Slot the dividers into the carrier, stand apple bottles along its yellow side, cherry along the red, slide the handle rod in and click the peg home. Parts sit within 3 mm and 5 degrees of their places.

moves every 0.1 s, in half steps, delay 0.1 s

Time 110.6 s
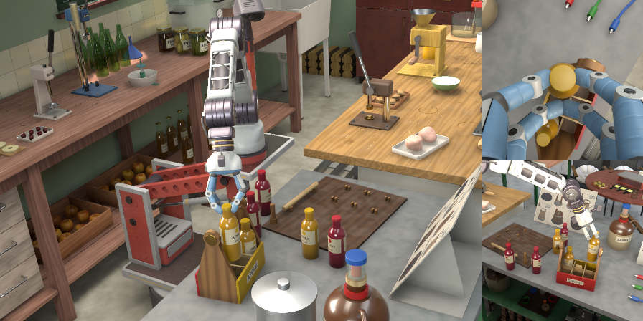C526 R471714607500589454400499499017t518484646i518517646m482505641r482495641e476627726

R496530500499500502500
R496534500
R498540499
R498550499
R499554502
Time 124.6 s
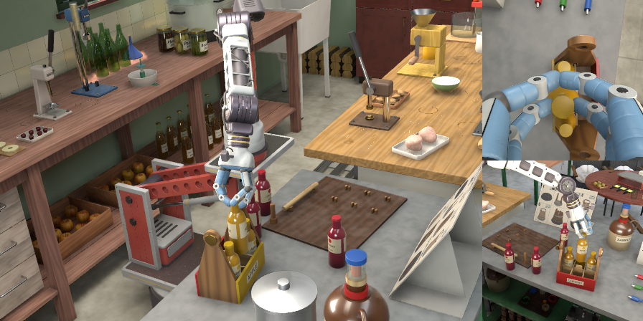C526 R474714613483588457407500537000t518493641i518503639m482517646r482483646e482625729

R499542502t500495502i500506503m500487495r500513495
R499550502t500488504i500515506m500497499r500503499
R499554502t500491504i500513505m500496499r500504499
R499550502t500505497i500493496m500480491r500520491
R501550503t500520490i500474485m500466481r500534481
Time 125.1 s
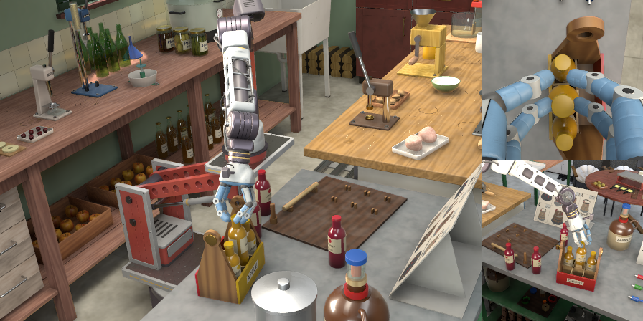C526 R474726613483588457407500537016t518482645i518515644m482519647r482481647e482627726

R502542501t500521489i500471483m500463478r500537478
R502534501t500512494i500483491m500465480r500535480
R500524500t500508496i500488494m500468483r500531483
R499510502t500500499i500499500m500479491r500521491
R499504502t500487504i500515506m500497499r500503499
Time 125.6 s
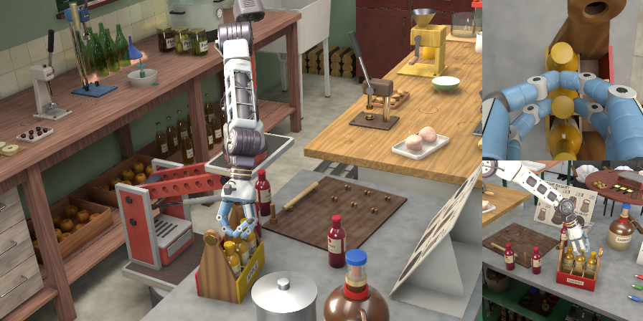C526 R474737613483588456407500537000t518492641i518503639m482517646r482483646e482631721

Rt500481506i500525508m500507501r500493501
Ri500522506m500509501r500492501
Rt500493502i500512503m500509501r500493501
Ri500503500m500504500r500497500
Rt500501500
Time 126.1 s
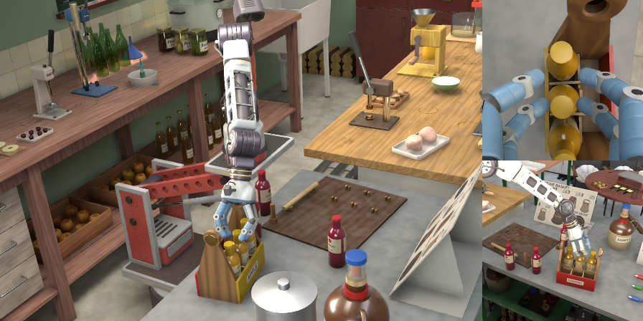C526 R474737614483589457407500537037t518473647i518526647m482525647r482475647e482631721

Rm500499500
R502502501
hold
Ri500499500
Rt500501500
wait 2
R500484500
R499460502t500499500i500501500m500501500
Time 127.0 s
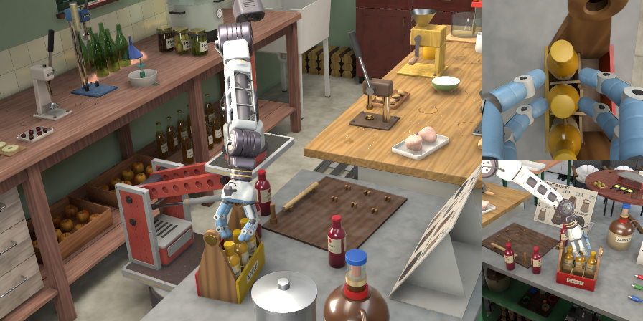C526 R474738614483589457407500537034t518475647i518525646m482525647r482475646e482630722

R498436512503500499500t500498500i500502500m500502500r500498500
R497422528508502497500
R498420546512502495500
R501426562512500495500
R505440577512500495500
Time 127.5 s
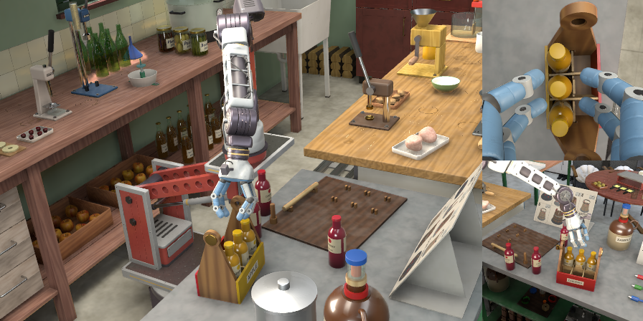C526 R474719621485591462407500538037t518473647i518527646m482527647r482473647e481622734

R509456591512502495500
R514476598512502495500
R518490600511500497500
R519504598511500497500
R520512599512502495500
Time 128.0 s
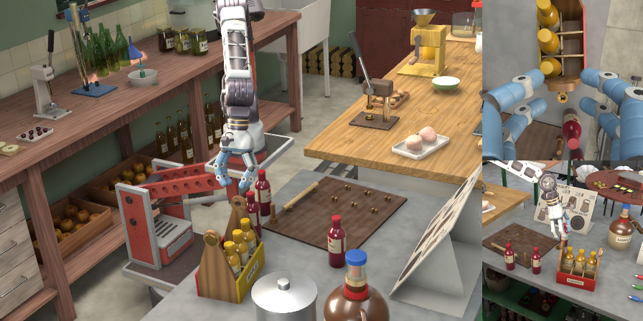C526 R477711647488595471408500538038t518473647i518527647m482527647r482473647e482612754

R523520598514502494500
R524526596514502494500
R526530593514502494500
R527532591514500494500
R529534592514500494500
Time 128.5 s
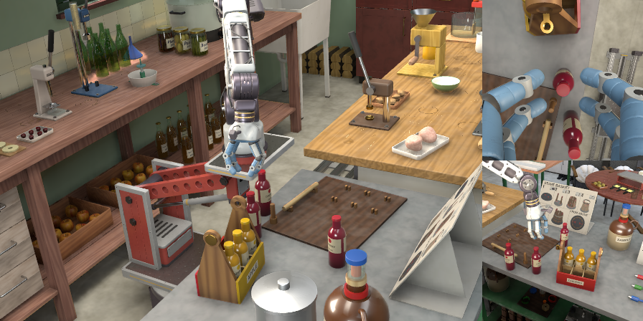C526 R484717673493598482408500540038t518473647i518527647m482527647r482473647e482608768

R529534592514500496500
R527534591514502496500
R527534591512502495500
R520530578509500496500
R514522559508500497500
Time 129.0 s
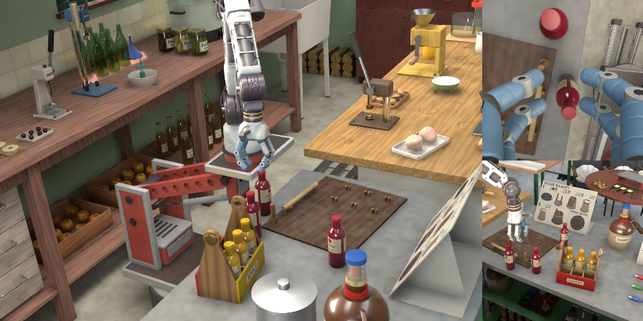C526 R491726698497600493409500540038t518473647i518527647m482527647r482473647e482606778

R509514534
hold
hold
hold
hold
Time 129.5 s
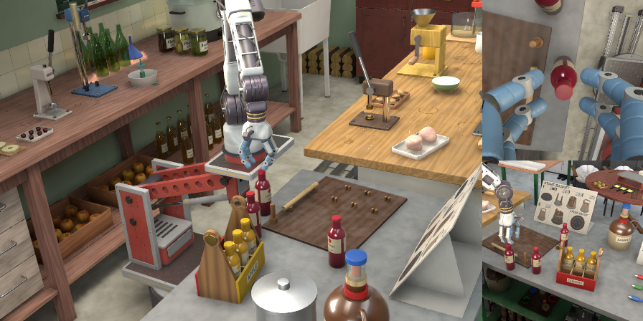C526 R493729704497600496409499541038t518473647i518527647m482527647r482473647e482606780

R499518502
R499538502
R499546502
R500542500t500502500i500498500m500498500r500502500
R500534500t500505500i500495500m500495500r500505500
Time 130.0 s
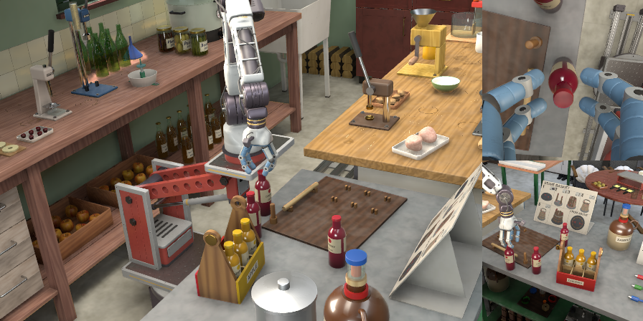C526 R493736704497600496409499541038t518473647i518527646m482527647r482473647e483607773

R500526500t500509500i500492500m500491500r500508500
Rt500510500i500490500m500489500r500510500
R500504500t500505500i500495500m500495500r500507500
Rt500505500i500495500m500499500r500505500
Rt500503499i500497499m500494498r500504498
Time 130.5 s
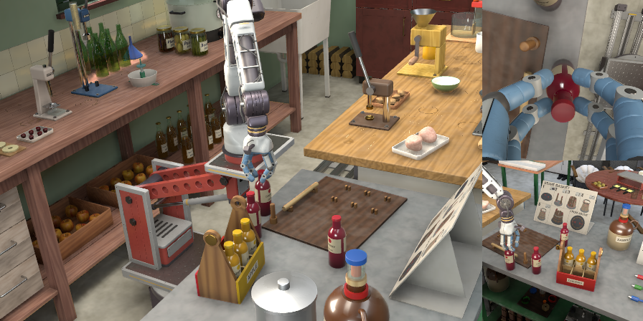C526 R493741705497600496409499541017t518484647i518517647m482519647r482482647e484608770

Rt500511495i500485494m500481493r500517493
R500498500t500518491i500474487m500469485r500529486
R500492500t500519490i500473484m500465481r500534482
R500482500t500510494i500484491m500470484r500530485
R496468495500502500500t500503498i500494497m500479491r500521491
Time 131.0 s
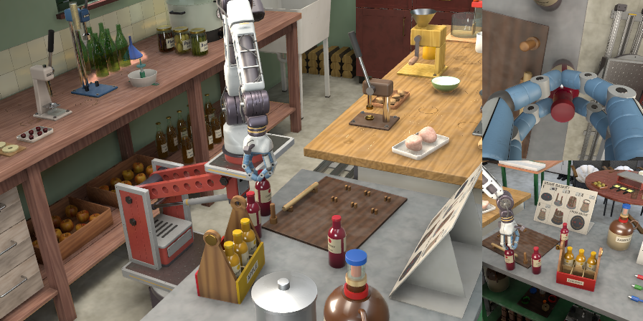C526 R493740705497600496409499541000t518494643i518505642m482517647r482483646e483607771

R489454492t500496501i500504502m500489496r500511496
R481442485501504498500t500492502i500510503m500495498r500505498
R473430479501508498500t500493502i500509503m500494498r500505498
R462424469502510501500t500504499i500495498m500482493r500517494
R452422461502512501500t500516493i500478489m500469484r500530485
